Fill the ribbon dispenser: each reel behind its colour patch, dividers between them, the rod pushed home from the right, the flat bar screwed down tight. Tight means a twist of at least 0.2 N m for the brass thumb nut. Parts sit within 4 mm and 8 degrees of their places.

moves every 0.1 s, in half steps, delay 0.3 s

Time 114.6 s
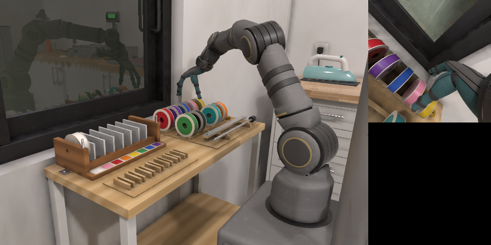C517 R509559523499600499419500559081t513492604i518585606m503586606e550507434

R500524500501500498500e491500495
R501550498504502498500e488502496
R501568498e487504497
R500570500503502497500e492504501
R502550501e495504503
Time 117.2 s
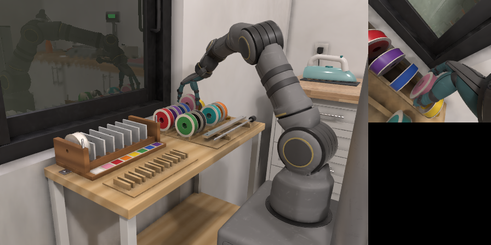C517 R509560522501600501419500559070t513499605i517581607m503581605e549507433

R429470394507500511500
R421488385507500511500
R419496381507498511500
R417500380507498511500
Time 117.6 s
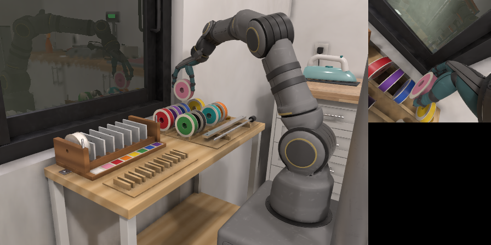C517 R501549511497600504420495559070t513499605i518581606m503581605e553501423

R417500380507498511500
R417500380507498511500
R417498380507498511500t499514501i500495501m501493500
R417498380507498511500
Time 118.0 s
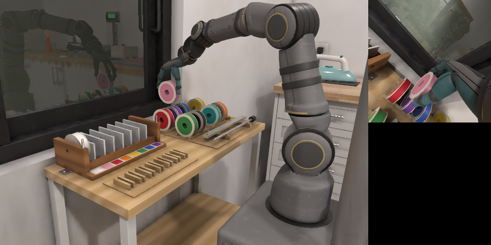C517 R490548495492599507420489559070t513499605i518581606m503581605e559498415

R417498380506500512500
R417500380507500513500
R417500380507500513500
R417500380508498512500
